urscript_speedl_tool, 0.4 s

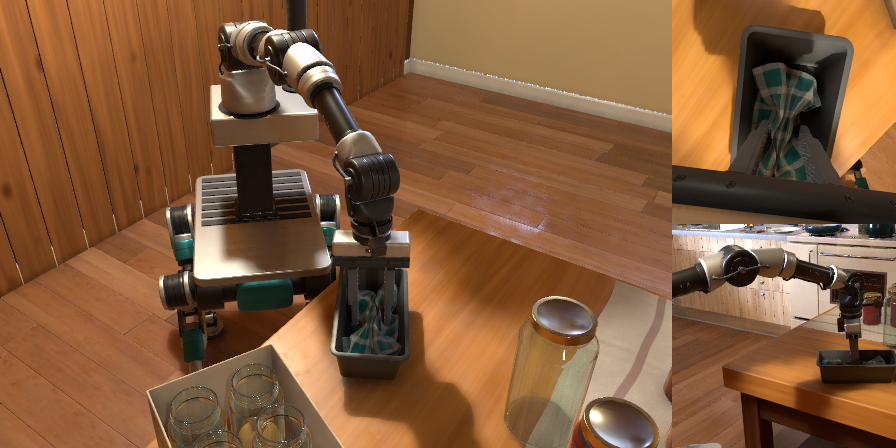R 72 745 842, 4 100 -8, -100 4 8, 46. Camera 1540, 1 55 84, 100 -1 0

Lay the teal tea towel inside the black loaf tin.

speedl(in_tool([-0.011, 0.006, -0.180, 0.00, 0.00, 0.00]), a=5)
rq_move(163)
